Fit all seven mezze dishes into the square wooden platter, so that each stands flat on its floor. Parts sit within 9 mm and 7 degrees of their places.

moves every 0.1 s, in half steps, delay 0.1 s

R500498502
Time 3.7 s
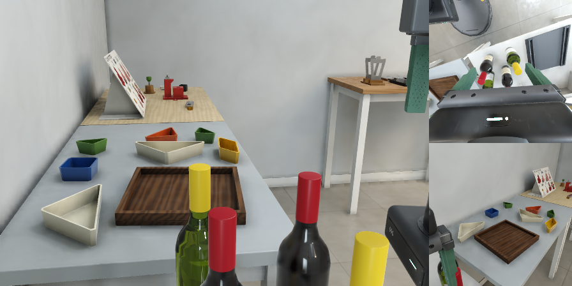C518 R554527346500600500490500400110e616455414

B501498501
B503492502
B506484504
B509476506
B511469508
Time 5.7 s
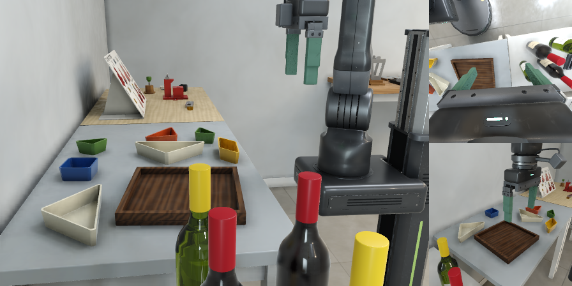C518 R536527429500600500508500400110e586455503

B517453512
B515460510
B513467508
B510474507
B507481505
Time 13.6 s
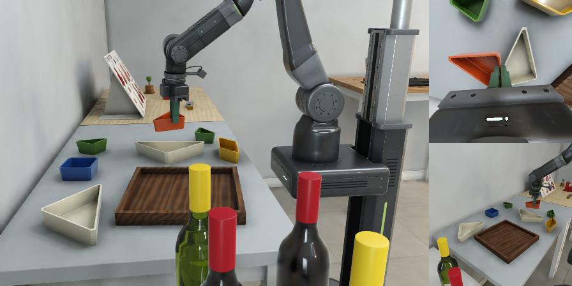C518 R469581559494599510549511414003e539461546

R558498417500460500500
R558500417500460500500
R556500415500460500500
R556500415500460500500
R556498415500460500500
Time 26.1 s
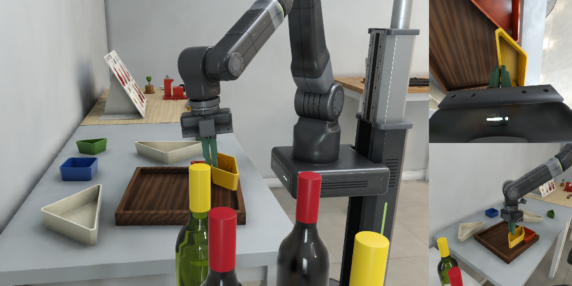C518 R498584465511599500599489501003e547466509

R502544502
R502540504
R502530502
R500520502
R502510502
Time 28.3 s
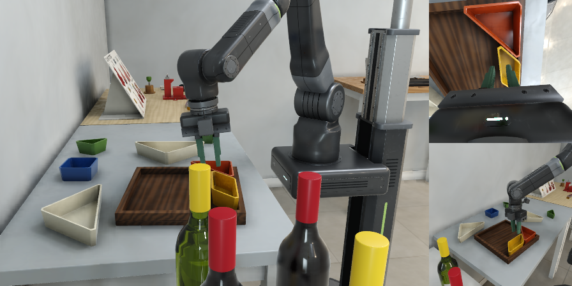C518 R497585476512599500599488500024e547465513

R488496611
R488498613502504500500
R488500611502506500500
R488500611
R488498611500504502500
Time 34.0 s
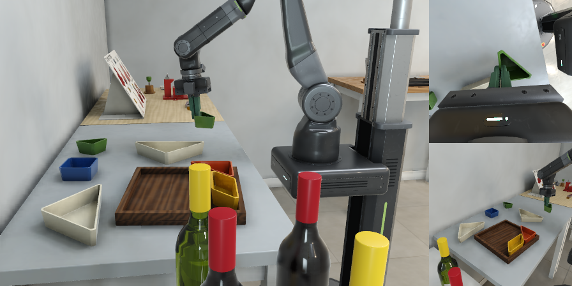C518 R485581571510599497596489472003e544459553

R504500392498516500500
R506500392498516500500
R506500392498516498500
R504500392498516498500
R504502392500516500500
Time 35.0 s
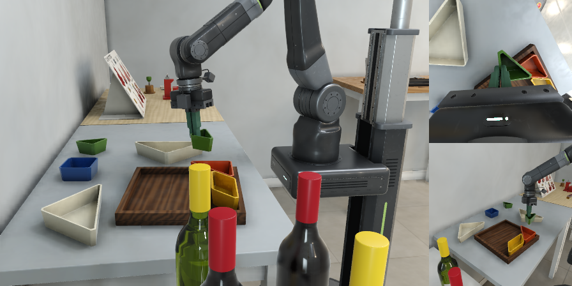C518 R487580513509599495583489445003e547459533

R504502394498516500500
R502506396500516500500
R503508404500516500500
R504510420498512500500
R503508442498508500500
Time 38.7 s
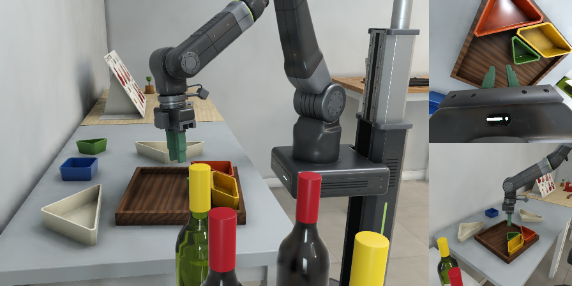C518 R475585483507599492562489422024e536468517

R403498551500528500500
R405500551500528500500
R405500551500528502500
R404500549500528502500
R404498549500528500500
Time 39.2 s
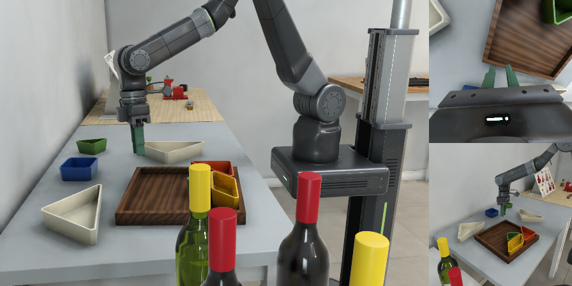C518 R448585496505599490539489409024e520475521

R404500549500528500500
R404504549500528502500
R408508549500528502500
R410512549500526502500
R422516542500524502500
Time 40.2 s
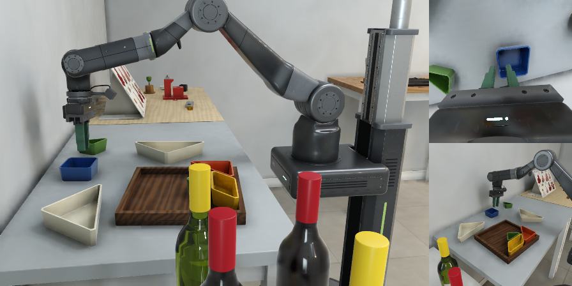C518 R408590517501599489499489401024e494498529

hold
hold
R500514500500498502500
R500528500
R500538502500498502500
R500538502
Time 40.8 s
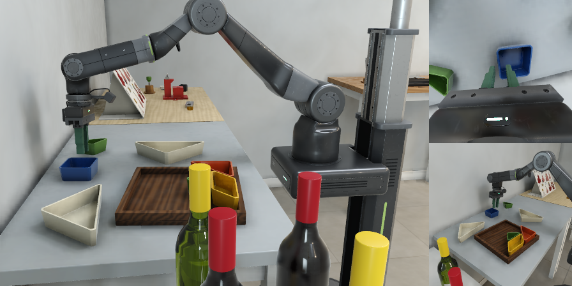C518 R407593517500599489500489401024e493499529

R502530502
R502518500
hold
hold
hold
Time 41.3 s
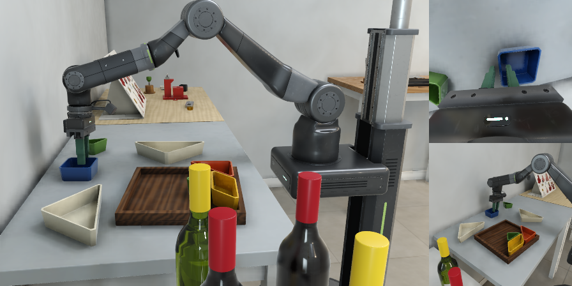C518 R407600518499599489500489401024e492502528

hold
hold
R502498502
hold
hold
hold
R502498502500500500476
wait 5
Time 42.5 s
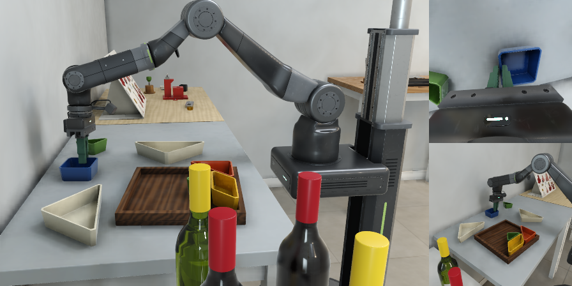C518 R407600518499599489500489401004e492502528

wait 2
R502492500
R502476500500498500500
R512450497500496500500
R530424490500490500500
R557418483500482500500
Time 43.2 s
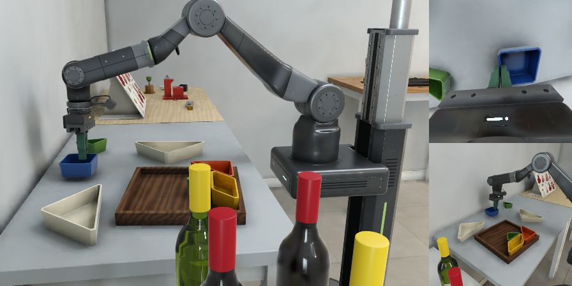C518 R408595518500599489502489401003e493500529

R583432474498474500500
R598456469498468498500
R606478466500464498500
R608492466500464498500
R608498466500464500500
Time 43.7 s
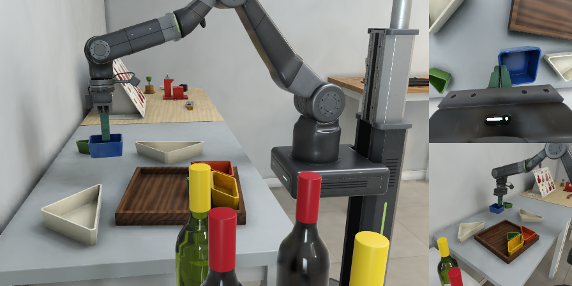C518 R429581510503599489526489404003e510481527

R608498466500464500500
R608498466500464498500
R606500466500464498500
R602506468498466498500
R591506473498470498500
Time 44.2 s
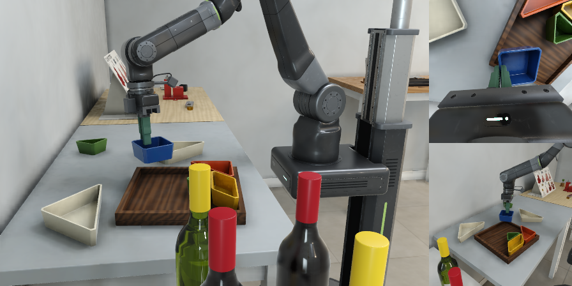C518 R455581502506599491554490416003e528469524

R571506480500476498500
R547504485500484498500
R526502493500492500500
R512500497
hold
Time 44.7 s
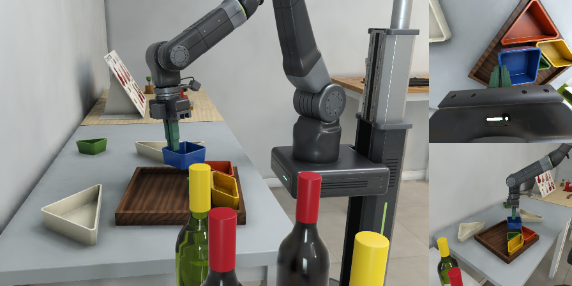C518 R474583495508599493571489430003e537465523

R502498502498500498500
hold
hold
hold
R502512500500500502500
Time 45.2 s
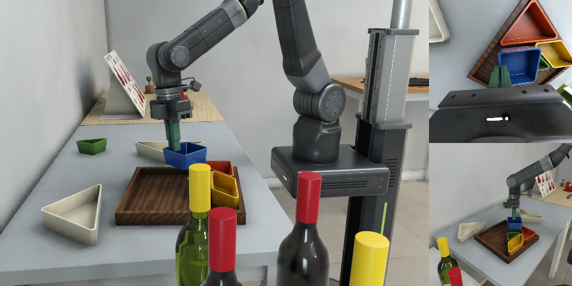C518 R474583495509599492571488431003e537465523

R502528500500500504500
R502540500498500504500
R500544500
R500540502
R502532502
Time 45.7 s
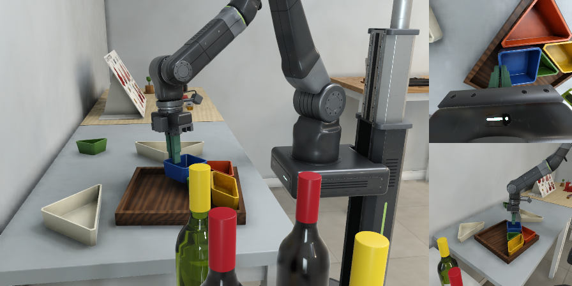C518 R474592495507599492571490431003e533468521

R502520502
R502510502
R502502502
R502500502
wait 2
R502500502500500502521
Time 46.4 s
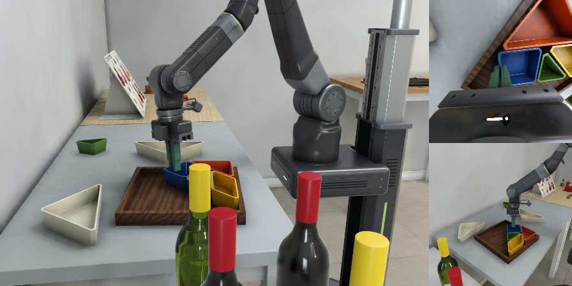C518 R474597495507599492571490431003e530470519

hold
hold
hold
hold
hold
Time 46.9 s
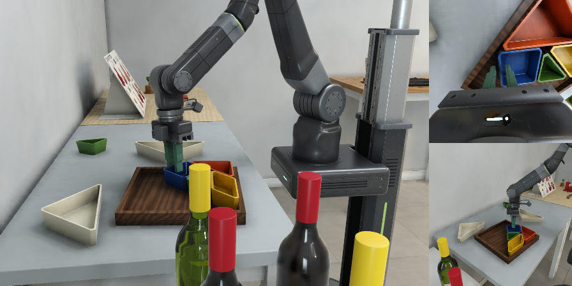C518 R474597495506599492571490431020e530470519

R502492502
R502480502
R496464506
R489446513500502500500
R471446528500506500500
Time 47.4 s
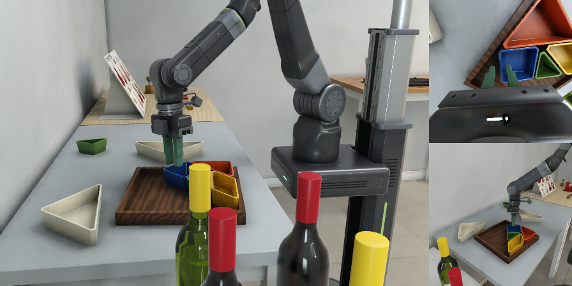C518 R473592496506600492571490431024e532468520

R450464547500510500500
R433484564500512498500
R426494570500514498500
R422498572500514500500
R422498574500514502500
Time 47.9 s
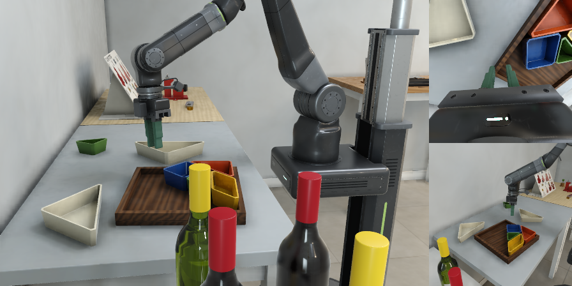C518 R457585510506599491564489424024e528469527

R422498574500514500500
R422498574500514500500
R422500572500514500500
R422498572502514500500
R422498572502514500500
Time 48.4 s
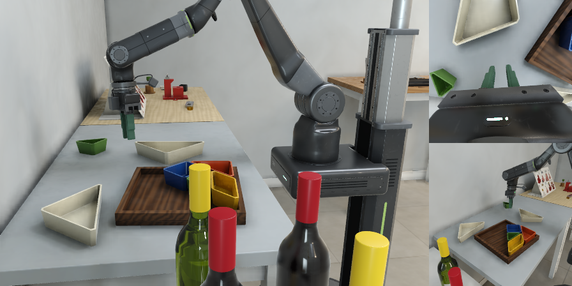C518 R438585528505599490554489417024e514477535

R422498572500514502500
R422500572500514502500
R422502572500514500500
R424508570500514500500
R426514568500514500500
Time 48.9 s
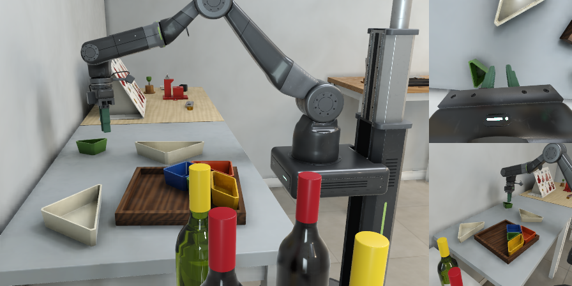C518 R417585547505599490543489410024e499489544

R437516559500512502500
R451514549500510502500
R468508532
R483504517
R494500504500502500500
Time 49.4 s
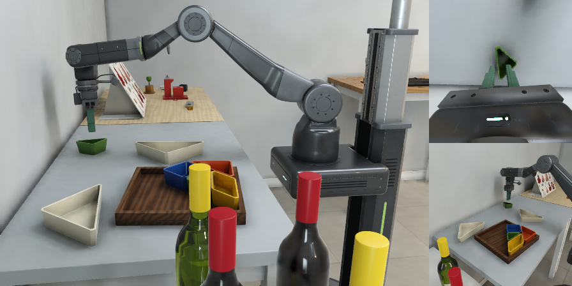C518 R400589563504599489534489407024e487505551

R500500500
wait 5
R502498498
hold
hold
hold
R504514498
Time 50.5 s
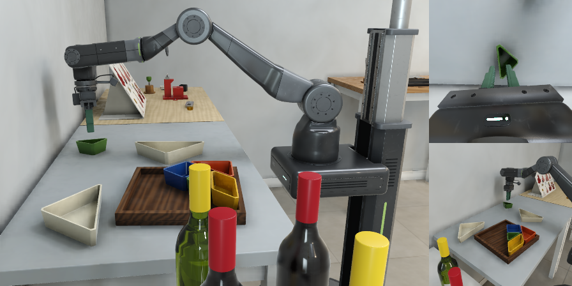C518 R400589563504599489533488406024e486507552

R502530498502500500500
R502540498
R502540498
R502532500
R502518500
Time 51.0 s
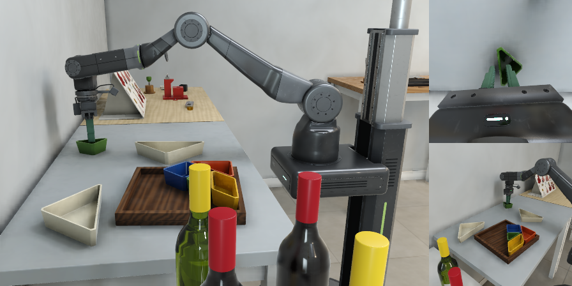C518 R400598562504599490533489406024e485509551

R502506500
hold
hold
R502498500500498502476
hold
R502498498500500500500
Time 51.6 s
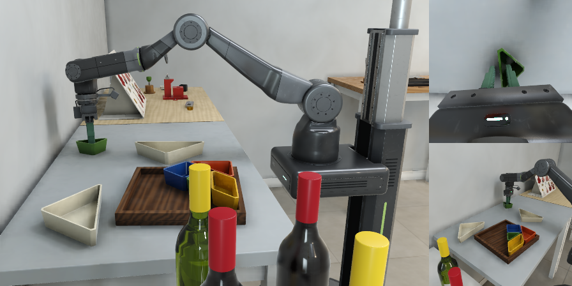C518 R400600563504599490534489406024e484510551

hold
hold
hold
hold
hold
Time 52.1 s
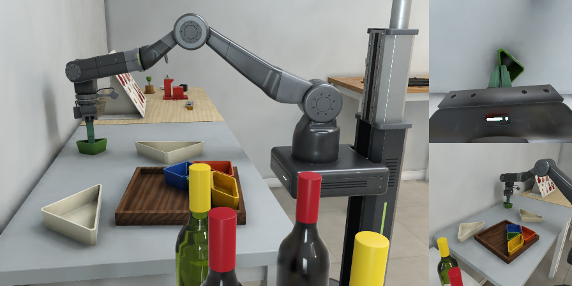C518 R400600562504599490534489406003e484510551

R502496500
R504482500
R506464498
R517438487500502500500
R533420472500504500500
R552424453500508500500
R569442440500510500500
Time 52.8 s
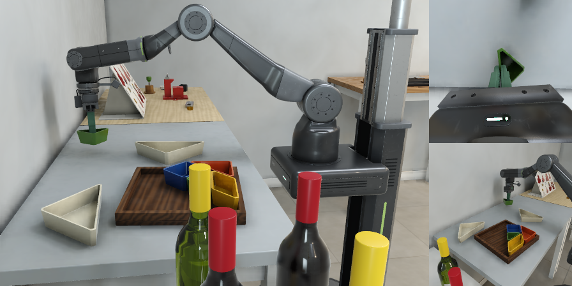C518 R403588560503599490532489406003e489502550

R577468434500510500500
R580488432500510500500
R580498430500510498500
R580498430498512498500
R580498430498512500500
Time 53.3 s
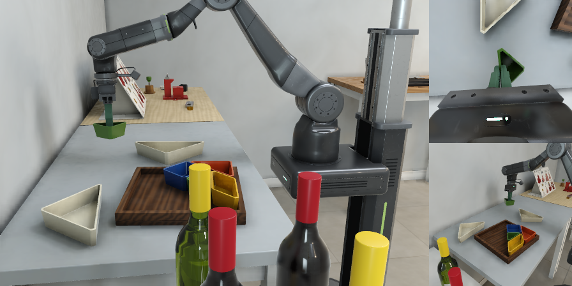C518 R423581542502599490523490403003e505483541

R580498430500510500500
R580498430500510500500
R578498432500512500500
R578498432498512500500
R578500432498510498500
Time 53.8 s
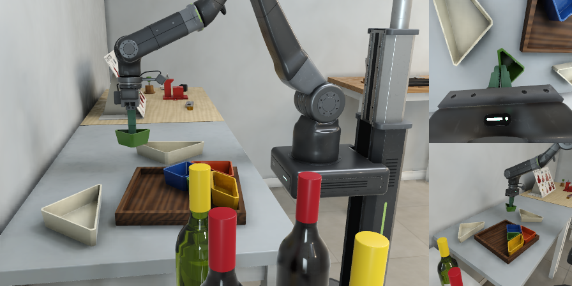C518 R443581523501599490513490401003e521472534

R579504434500510498500
R573508438500510500500
R559508449498508500500
R544506462498506500500
R527504479
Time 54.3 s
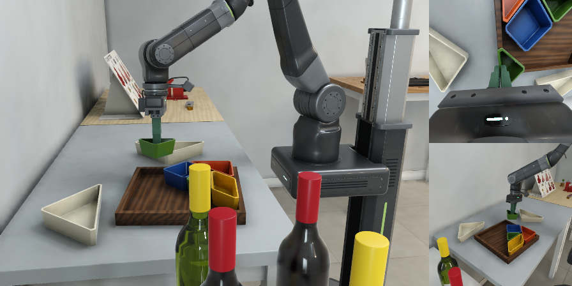C518 R462583506500599489504489401003e533466528

R513502489
R506500498
hold
hold
hold
hold
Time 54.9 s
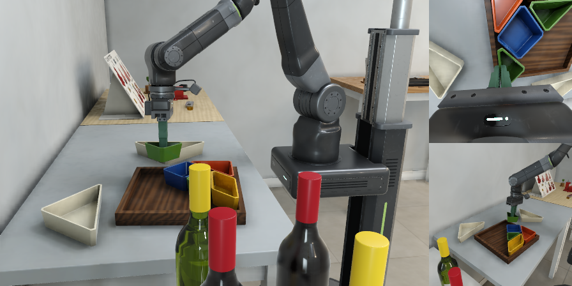C518 R466584502500599489502489401003e535465527

hold
R500498504
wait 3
R502512500502502500500
R500526498
R500540498502502498500
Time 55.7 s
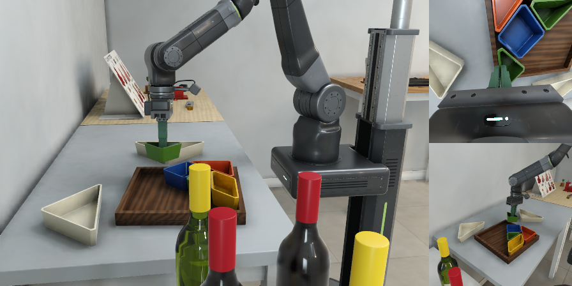C518 R466585503500599489502489401003e534466526

R500542500
R500538502
R502530502
R504520502
R502510502
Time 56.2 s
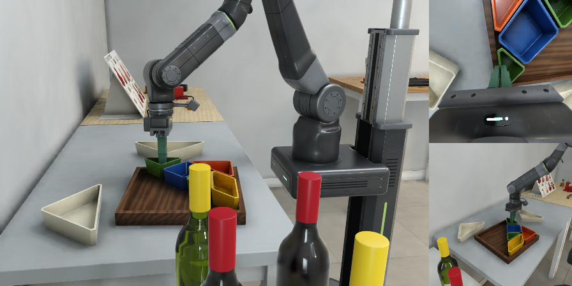C518 R465595502501600490501490400003e528470523

R502504502
hold
hold
R502498500500500500521
hold
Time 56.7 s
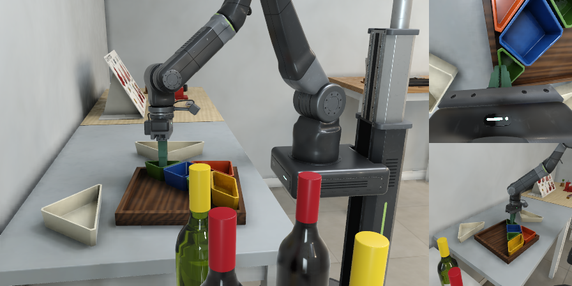C518 R465597502500599490501490401003e527471523

hold
hold
hold
hold
R502492502
R502482502
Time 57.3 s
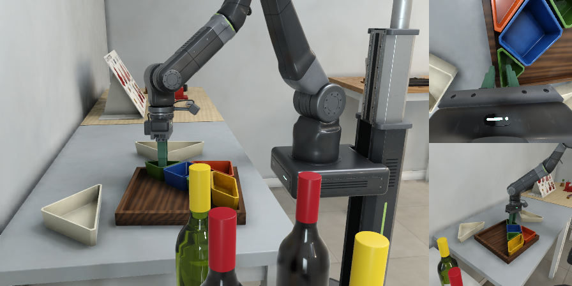C518 R465597502500599490501490401024e527471522

R503464510
R501446520
R500446544
R500462572
R499482594
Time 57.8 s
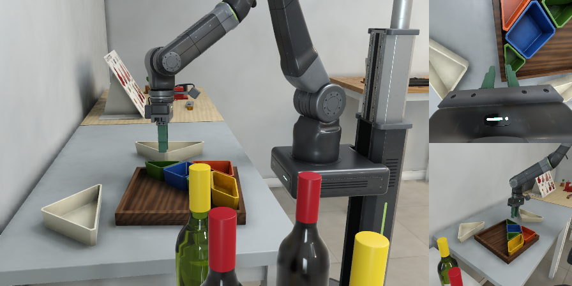C518 R465587507500599490501490401024e532466527

R498494604
R498500608
R500504610498498500500
R500508608
R498512604
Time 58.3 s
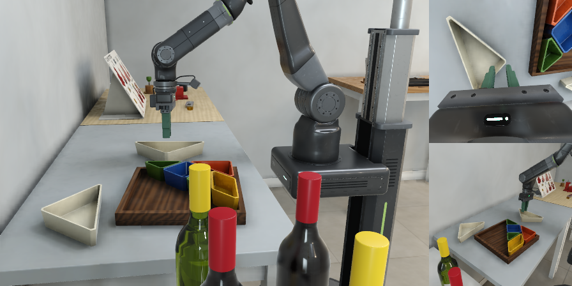C518 R465585537501599488501488401024e533464540

R499516590
R500516572
R501510548
R501504526
R503500510
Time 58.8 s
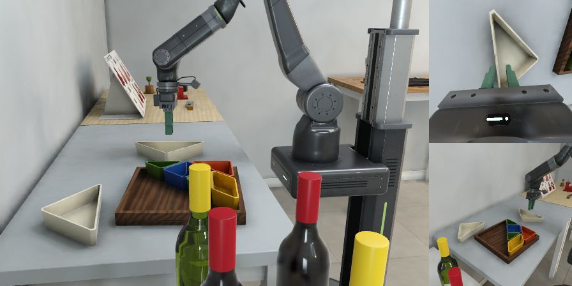C518 R464589556501599488502488401024e529466549

R502500502
hold
hold
R502498500
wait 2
R502514500500502502500
R502530500
R502540500
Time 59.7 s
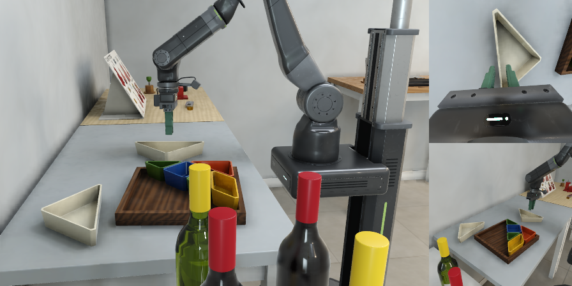C518 R464590557500599489501489401024e528466549

R502540500
R504530500
R502518500
hold
hold
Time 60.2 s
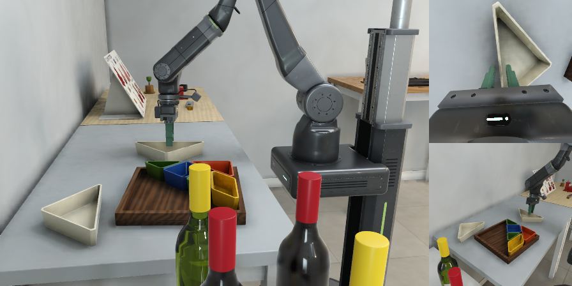C518 R464599557500599489501489401024e522469549

R502498500
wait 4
R502498498
hold
hold
hold
R502500500500500500476
hold
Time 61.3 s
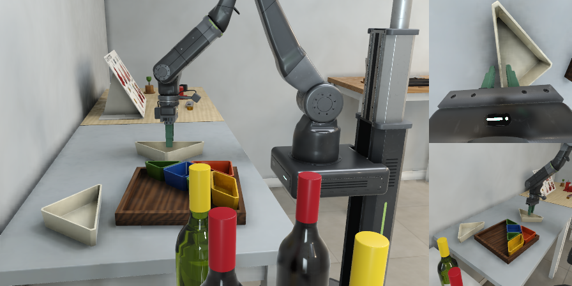C518 R464600557500599489501489401024e522470549

hold
hold
hold
hold
R502490500
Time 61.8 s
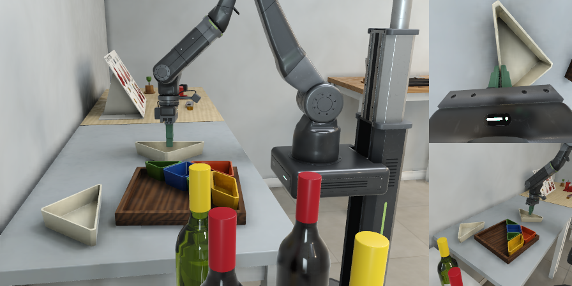C518 R464600557500599489501489401004e521470549

R502476498
R501450488500494500500
R499426472498484500500
R495418450498474500500
R492430424500462500500
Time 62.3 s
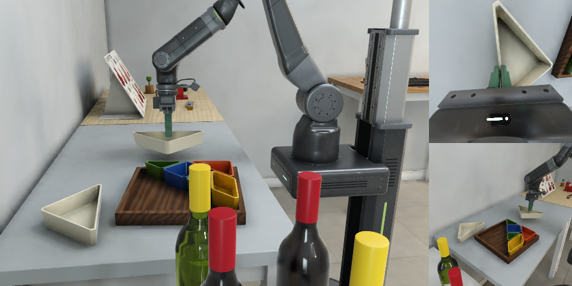C518 R464588553501599489509489401004e528466548

R489454406500452500500
R489480400498448500500
R489494400498446500500
R489498400498446500500
R487498399498448500500
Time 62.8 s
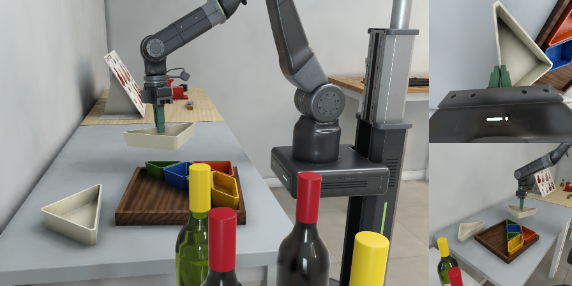C518 R460581528506599491552489415004e531465538

R489498400498448500500
R489496400498448500500
R487496403498448500500
R487498401500446500500
R487500401500446500500
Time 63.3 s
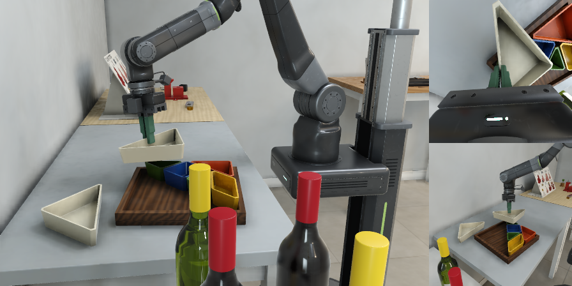C518 R456581501510599495586489450004e526470525

R489502402498448500500
R489504408498452500500
R490506420498458500500
R491506436498466500500
R496504458500476500500
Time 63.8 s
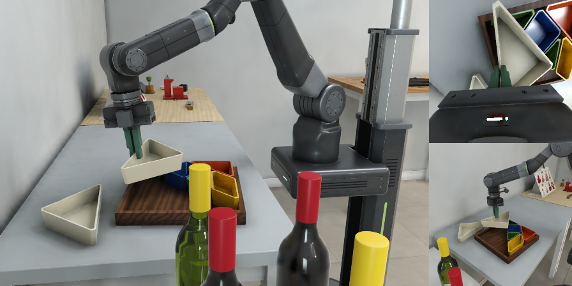C518 R452582476511599499599489492004e521479510

R499500480500488500500
R502498494498494500500
R500496502498498498500
R502496502500500498500
hold
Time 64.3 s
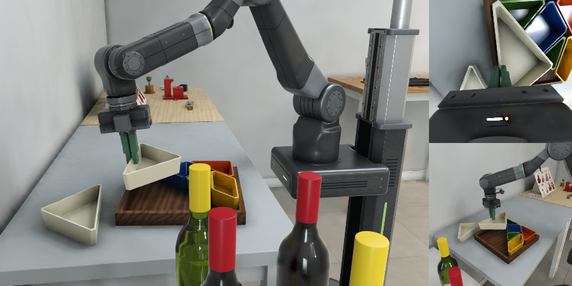C518 R452583472511599500599489502004e520482507

hold
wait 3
R500496504
R500496506
hold
hold
